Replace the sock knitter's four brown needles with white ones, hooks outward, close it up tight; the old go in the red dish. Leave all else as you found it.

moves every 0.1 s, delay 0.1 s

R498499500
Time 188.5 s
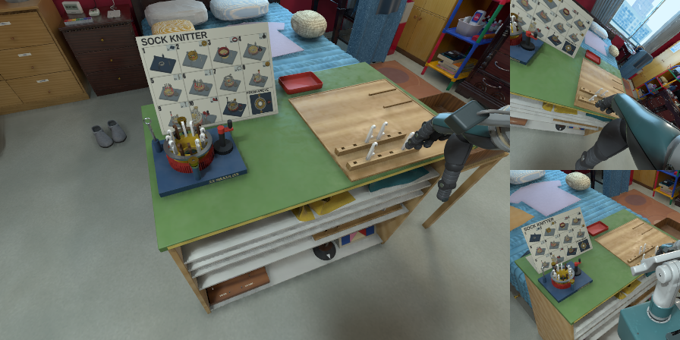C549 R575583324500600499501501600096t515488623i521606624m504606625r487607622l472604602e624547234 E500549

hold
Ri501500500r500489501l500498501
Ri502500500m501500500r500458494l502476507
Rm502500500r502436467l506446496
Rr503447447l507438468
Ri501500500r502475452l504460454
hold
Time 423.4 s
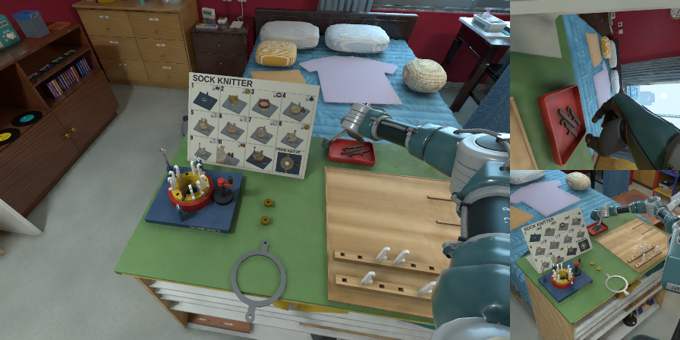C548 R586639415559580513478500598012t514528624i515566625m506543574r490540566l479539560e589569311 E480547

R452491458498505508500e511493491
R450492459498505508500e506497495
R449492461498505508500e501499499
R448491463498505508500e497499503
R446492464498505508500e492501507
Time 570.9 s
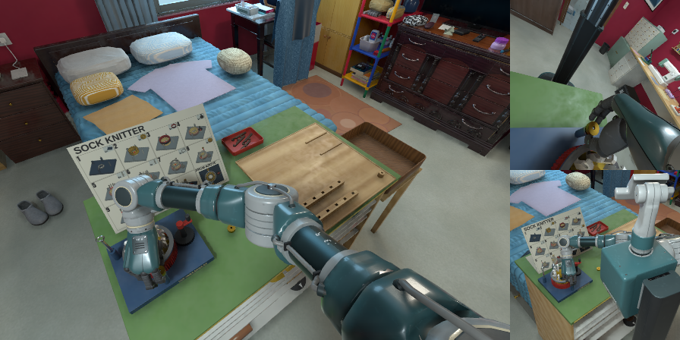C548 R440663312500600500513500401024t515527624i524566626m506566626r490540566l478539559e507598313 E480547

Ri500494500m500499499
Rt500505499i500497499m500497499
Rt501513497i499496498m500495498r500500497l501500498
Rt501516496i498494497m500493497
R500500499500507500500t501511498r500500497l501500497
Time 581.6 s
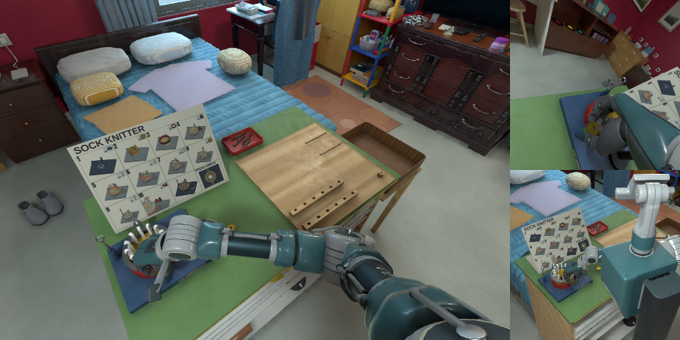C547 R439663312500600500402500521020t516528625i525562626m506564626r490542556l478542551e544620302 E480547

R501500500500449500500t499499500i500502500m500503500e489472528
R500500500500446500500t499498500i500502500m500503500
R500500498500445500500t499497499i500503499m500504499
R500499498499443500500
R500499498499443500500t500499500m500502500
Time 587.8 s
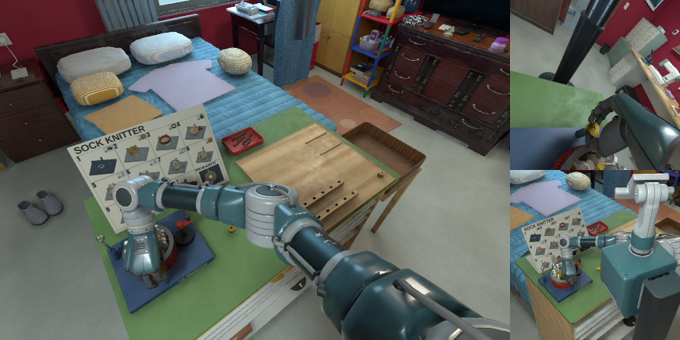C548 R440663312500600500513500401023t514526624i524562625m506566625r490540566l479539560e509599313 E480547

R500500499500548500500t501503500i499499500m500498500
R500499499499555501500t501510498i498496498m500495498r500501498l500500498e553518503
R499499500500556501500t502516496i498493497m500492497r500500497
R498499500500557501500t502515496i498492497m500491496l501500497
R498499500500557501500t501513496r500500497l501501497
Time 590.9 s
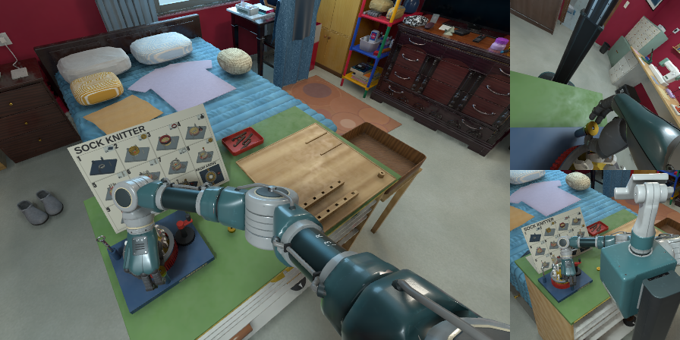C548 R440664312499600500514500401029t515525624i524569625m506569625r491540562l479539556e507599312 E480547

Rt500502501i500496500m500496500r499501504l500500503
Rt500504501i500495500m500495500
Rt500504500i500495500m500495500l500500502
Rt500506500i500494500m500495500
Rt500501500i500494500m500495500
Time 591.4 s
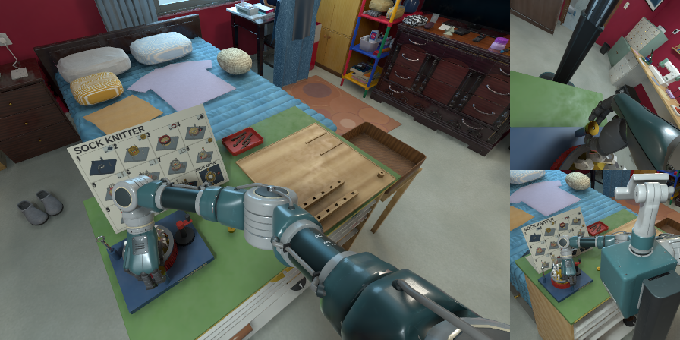C548 R440664312500600500513500401023t515527625i524564626m506565625r490540566l479539560e507599312 E480547

Rt500502499i500499499m500499499
Rt501509497i499497498m500497498r500500499l500500499
R500500499t501516495i499495497m500495497r500500497l501500497
R500500498500505500500t501519495i499492498m500492497
R500499498500523500500t501517495r500500497
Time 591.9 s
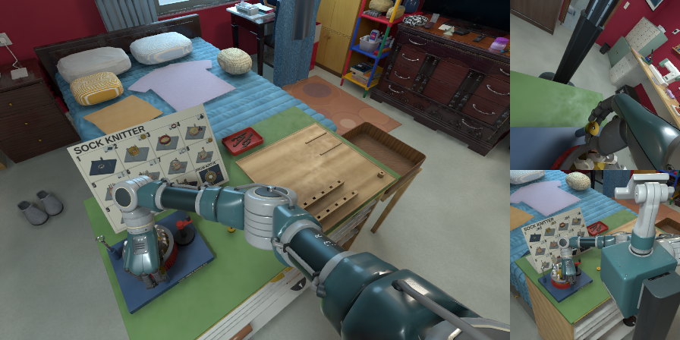C548 R440664312500600500513500401019t516529624i524563625m506564625r490540564l479539558e508599312 E480547

R500499498500543500500r500500497l501500497e541515506
R500499498500554501500
R499499499500557501500r500500497
R499499499500557501500r500501497l500500498
R499499499500557500500
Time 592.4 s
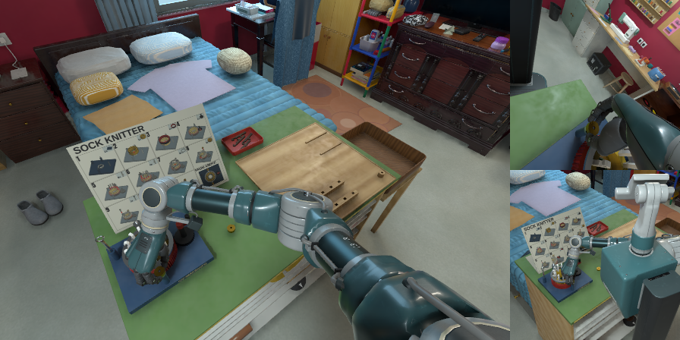C548 R439663312500600500439501420018t515530624i524562625m507564625r490540560l479539555e531608313 E480547

R499499499500555501500
R498499499500554501500t503516495m499491496r500501498l500501498e529525476
R499499499500555501500
R498499499500553500500
R499499500500536500500m500492497r500501498l500501499
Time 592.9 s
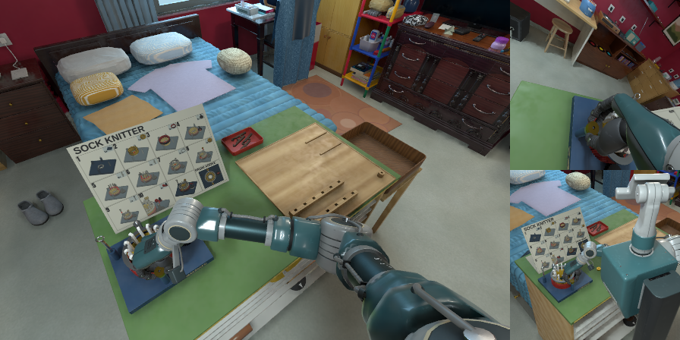C548 R439664312500600500400500503018t515530624i524562625m506564625r490542557l479540552e544620301 E480547

hold
R499499500
hold
hold
Rt501508498i499496499m500496499
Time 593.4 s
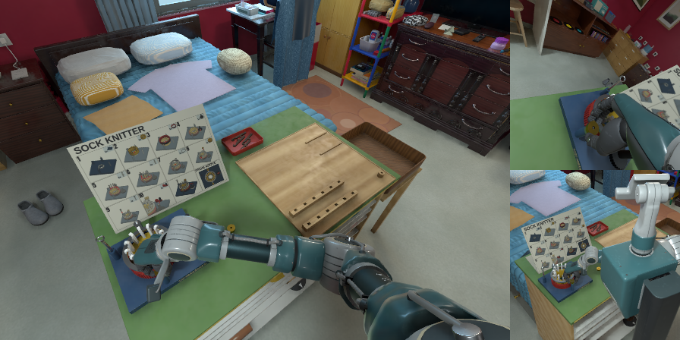C547 R439664312500600500403500525018t516529624i524562625m507563625r490542556l478541551e544622299 E480547

R499499499500496500500t499500500i500499500m500499500
R499499499500478500500t500499500i500501500m500501500
R500500499501458499500t500499500i500502500m500502500e495476527
R500500500501446499500t500499500i500503500m500503500
R500500499500443499500t500498500i500503500m500503500
R500500499499443500500t500497500i500503500m500504500
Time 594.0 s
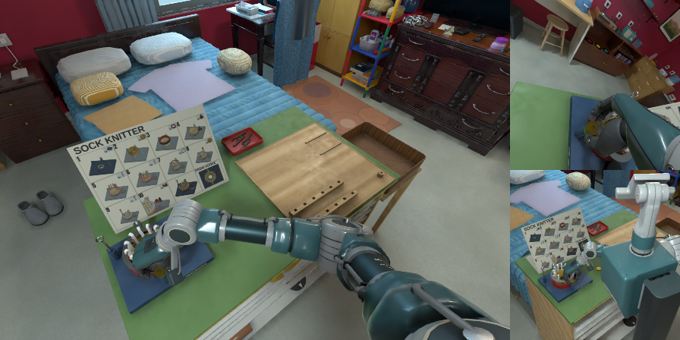C548 R439664312500600501405501469024t516527624i525565626m507566626r490542556l478541551e539612310 E480547

R500499498499443500500t500498500
R500500498499442500500i500503500r500498503l501498502
R500499498500442499500t499500500i499502500r500498506l501498505
R501500498500443499500r500499505
R501499498500447499500r500500503
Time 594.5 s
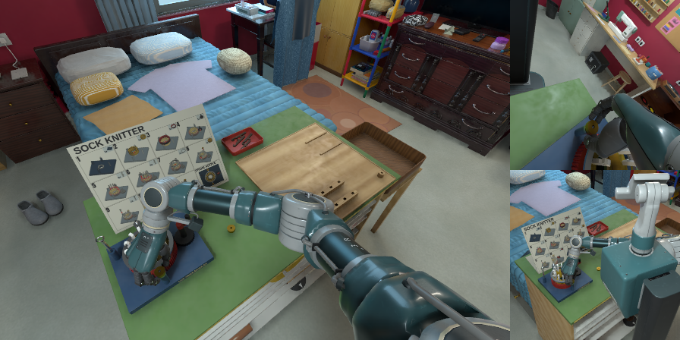C548 R439664313499600501472501404030t515524624i524569626m507569626r490540560l479539554e516603313 E480547

R501499498500464499500r500500502l500500502
R501499498500484499500r500500502l500500502
hold
Rr500500502l500500502
Rr500500502
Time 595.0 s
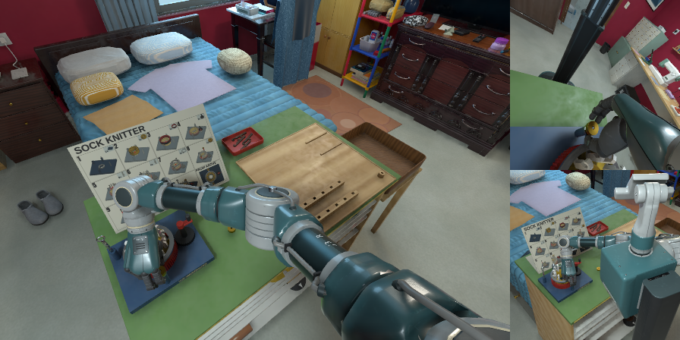C548 R440664312499600500513500401030t515524624i524569626m507569626r490541563l479539557e508599312 E480547

Rl500500502
Rt500503500i500496500m500497500r500500502
Rt500505500i500493500m500494500
Rt500505500
Rt500505500i500493500m500494500
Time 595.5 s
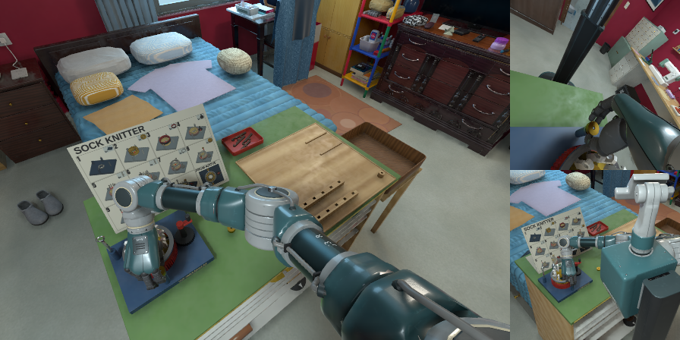C548 R440664312500600500513500401022t515528625i524564626m507565626r490541566l478539560e507599312 E480547

R500500499500502500500t500504499i500496499m500497499
R500500499500513500500t501515495i499492497m499493496r500500498l501501498
R500500499500526500500t503525491i498487495m499488494r500500497
R500500499500534500500t503525491l501500497
R499499499500533500500r500500497l501500497
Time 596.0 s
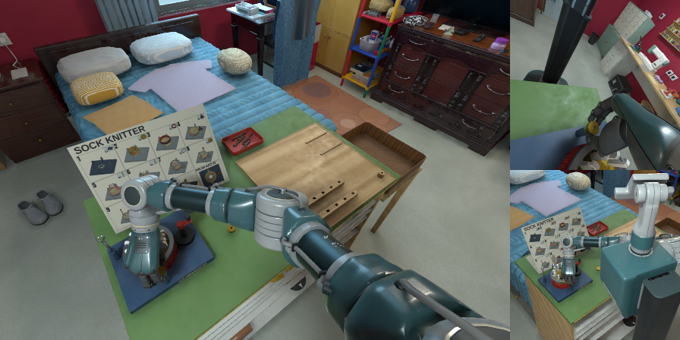C548 R440664312500600500490500400018t515530624i525562625m506563625r490541564l479540558e512602313 E480547

R499499498500522500500t503525491i497486495m500487495r500500497e521506502
Rt504527490i497485495l500500498
R499499499r500500497l500500498
Rl500500498
hold
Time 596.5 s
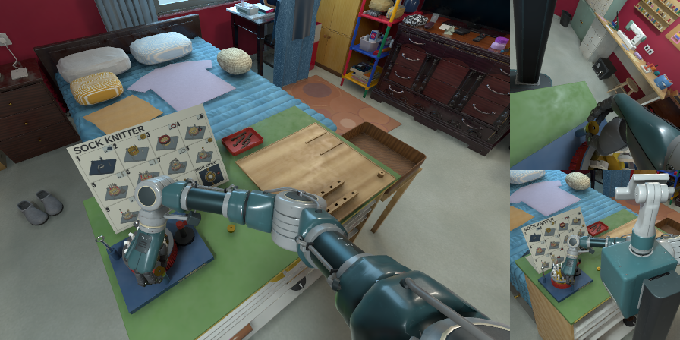C548 R439664312501600500465500406017t515530624i525562626m507563625r491540560l479539554e520604313 E480547

R500499499500507501500r499501497l500501498
R500499499500521501500
R500499499500531500500t503524491i496487495m499489495l500501498
R499499499500535500500t504523491r500501499l500501499
R499499499500528500500
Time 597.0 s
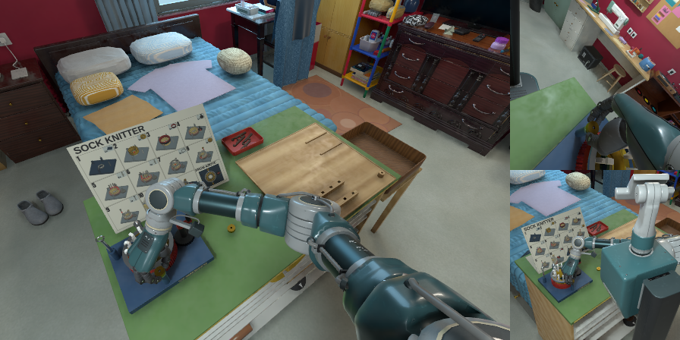C548 R439664312500600500435500424017t515530624i525562626m507563625r490541557l478541552e530608312 E480547

R499499499500515501500t503520493i497488496m499491496r500501499l500501499
Rt502519494i497488496r500501499
hold
Rt502522492i497487495m500490496
R499499499500502500500t503526490i497485494m500488495
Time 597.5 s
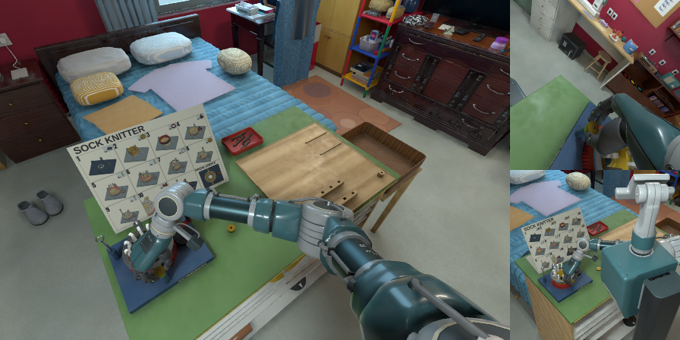C547 R439664312500600500425500434018t516530624i524563626m506563625r490542556l478542551e533610312 E480547

R499499499500513500500t503527489i497484494
R499499499500526500500
R499499499500534500500t502524491i498486495m500490496
R499499499500533500500t501521493i498487496m500491497r500501500
R499499499500522500500t500518494i498488496m500492497
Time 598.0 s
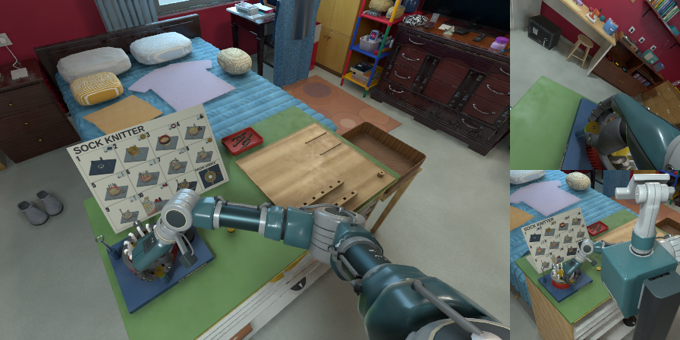C547 R439664312500600500405500469017t516530624i524563625m506563625r490543556l478542551e541613309 E480547

hold
Rt502519494
Rt503522493i498487496m500490496
Rt503525491i497486495m500489495
R499499499500507500500t503528489i497485494m500488494
R499499499500520500500
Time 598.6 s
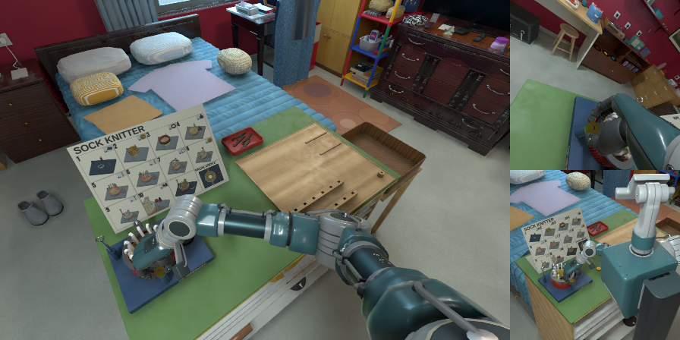C547 R439664312500600500403500477018t515530624i524562626m506563625r490543556l478542551e542614308 E480547

R499499499500531500500m499489495
R499499499500535500500t504528489
R499499500501528500500
R499499500501515500500
Rt508527490m500487495
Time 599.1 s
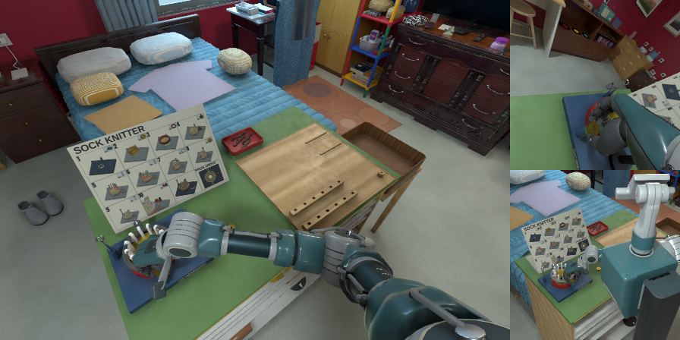C547 R439664312500600500403500523017t512530624i524562625m506563625r490543556l478542551e544621300 E480547

R499499501500501500500
hold
Rt506521493i498489496m500491496
Rt502508498i499496499m500497499
R499499499501496499500t499500500i500501500m500501500
R500500499501478499500t499499500i500501500m499502500
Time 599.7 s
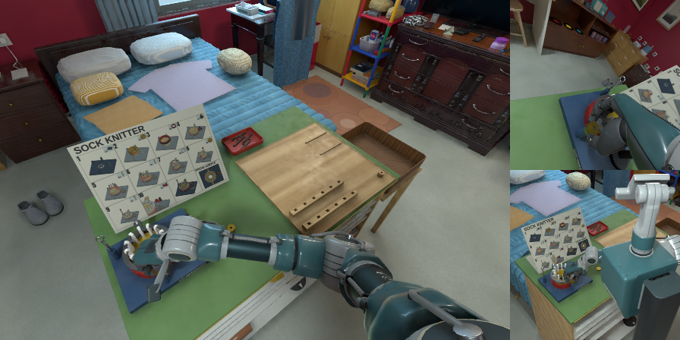C547 R439664312500600500403500525019t512529624i524562625m506563625r490543556l478542551e544621300 E480547

R500500499500459499500t499499500i500502500m500502500
R500500500500449500500t500499500i500502500m500503500
R500500499500446500500t500495500i500505500m500505500r500499501l500499501
R500500498500445500500t502496500i500505500r500500503
R500499498499443500500r500498506l500499504
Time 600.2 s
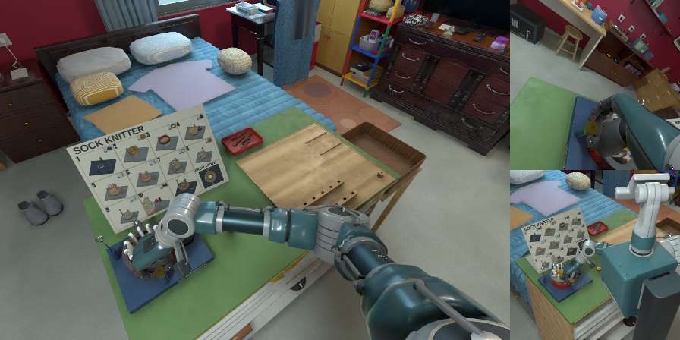C548 R439664312500600501411501454027t512525624i524567625m506568625r490543556l478541551e537609312 E480547

R500500498499443499500t502500500i500501500r500499504l501497505
R500499498499443499500t502501500r500498506l501498506
R500499498500443500500m501500500r500499505l501499504
R500499497500444500500r500498503l500501503
R500499497500460499500r500500502l500500502
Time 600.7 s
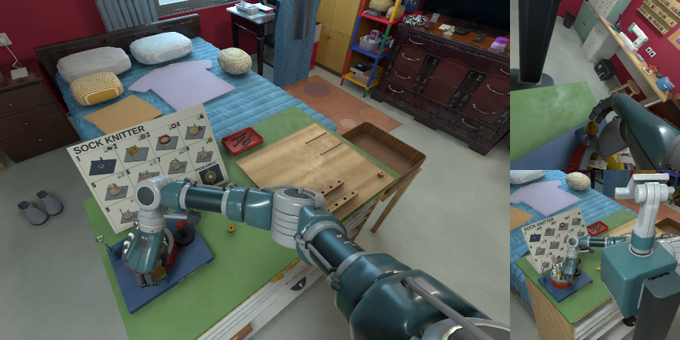C548 R439664312499600501487501401030t515524624i524569626m506570625r490540565l479539558e512600314 E480547

R500499498499480499500
hold
hold
hold
hold
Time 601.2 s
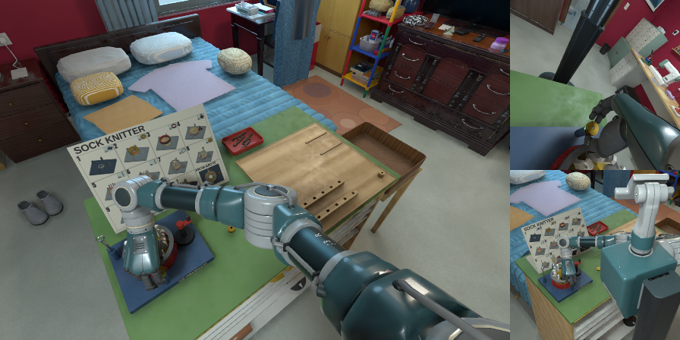C548 R439663312500600500514500401030t515524624i524569626m507570625r490540566l479539559e507599313 E480547

Rt500502500i500498500m500498500
Rt500505500i500494500m500495500
Rt500505500m500495500
Rt500505500i500494500m500495500
Rt500499500i500494500m500495500
Rt500502499i499498499m500498499
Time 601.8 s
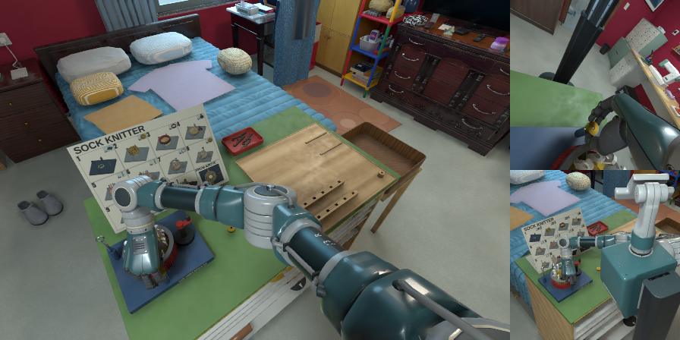C548 R439663312500600500514500401021t515528625i524563626m507565626r490540566l479539559e507599313 E480547

Rt501514496i498494498m499494497r500500498l500501499
Rt502525492i498490496m499490495r500500497l501500497
R500500499501501500500t502521493i499491497m499491496l501501497
R500499499501511500500t502520494i499490497r500500497
R500499498500524500500m500490496r500500497l501501498
R500499498499533500500l500500498e531510505
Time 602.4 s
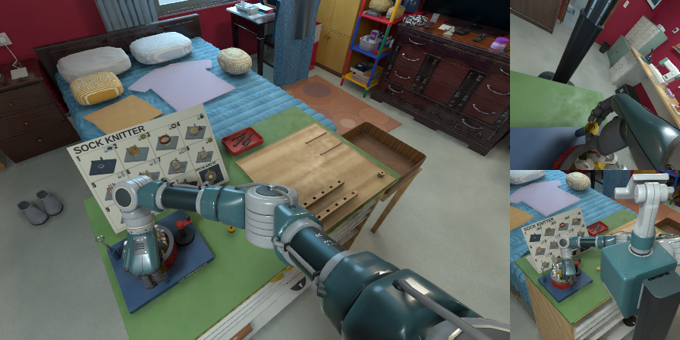C548 R440664312500600500504500400018t514530624i525562625m506563625r491540562l479540556e511600313 E480547

R500499498500534500500t504521493i497489496m500490496r499500497l500500498
R499499499500525500500t507524491i497489496m499488495l500500498
Rt509527490i497488495m499486494r500501497l500501498
R498499499t510527490l500501498
Rt511527490r500501498l500501498
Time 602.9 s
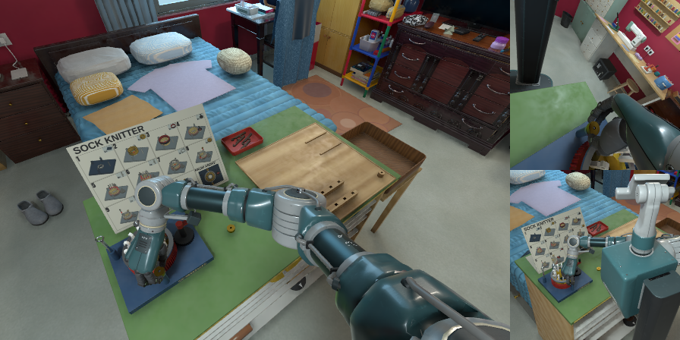C548 R439664312501600500465500406016t510531624i525561625m506564625r490541558l479540553e520603314 E480547

Ri497488496
R498499499500505501500
R498499499500518501500t511527489r500501499l500501499
R498499499500529500500
R498499498501535500500t511527489i496486495
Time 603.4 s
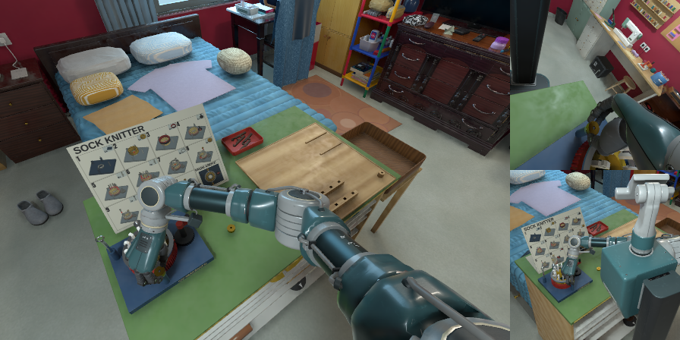C548 R439664312500600500457500410016t511531624i525561625m506563625r490541557l478541551e523604314 E480547

R498499498501531500500
R499499498500518501500t513527489r499501499
hold
Rt516528489
R499499499500501500500
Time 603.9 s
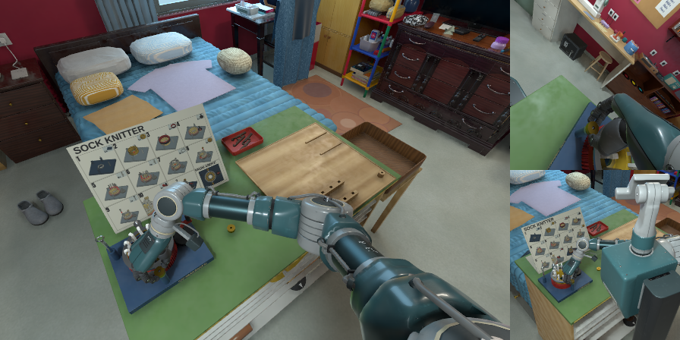C548 R439664312500600500426500433016t509531623i524561625m506563625r490543556l478542551e533608313 E480547

Rt515524491i497488495m499489495
Rt506510497i499495498m500495498
Rt499500500i500501500m500501500
Rt500499500
Rt500499500i500502500m500502500
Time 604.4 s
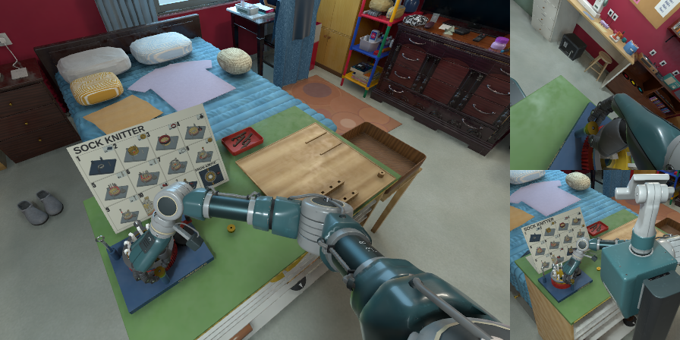C548 R439663312500600500426500433020t508528624i525562625m506564625r490543556l478542551e533608313 E480547

Rt501499500i500502500m500502500
Rt501496500i500505500m500505500r500500501
Rt505494500i499507500m500506500r500499502l500499501
Rt505495500m500504500r500498506l501498505
Rt505498500r500499504l500498504
R500499498r500499506l501498506
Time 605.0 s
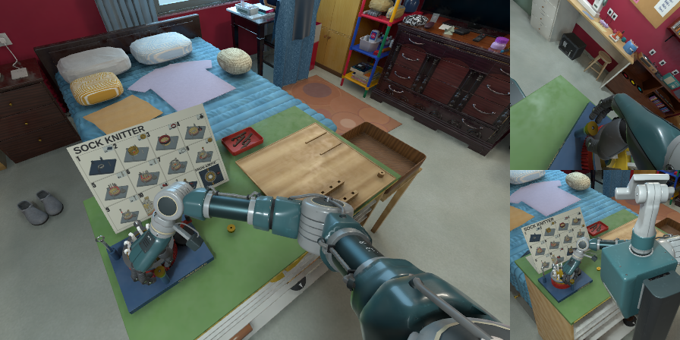C548 R439663312500600500425500433032t513523624i524570625m506570625r490541560l478540554e533608313 E480547

R500488499t502500501r500499505
R501474500t501500501r500499505l501499504e503488509
R508467508501502500500r500500502
R520471517500505499500r500500501
R531486528500508500500
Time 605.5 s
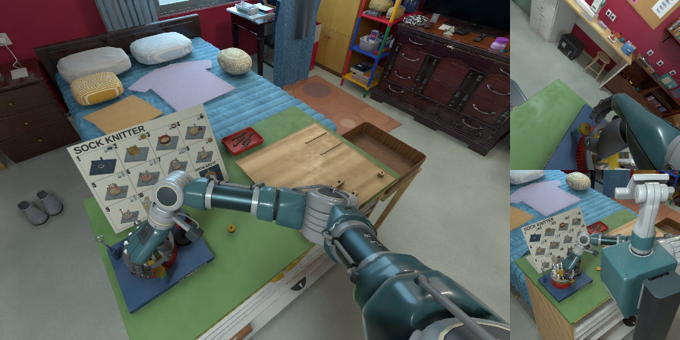C548 R443653316500600500423500436032t515523625i524570625m506570625r490540566l479539559e538603316 E480547

R537501536500511500500
R540513539500513500500
R540515540500514500500
R540515540500513500500
R540515540500513500500
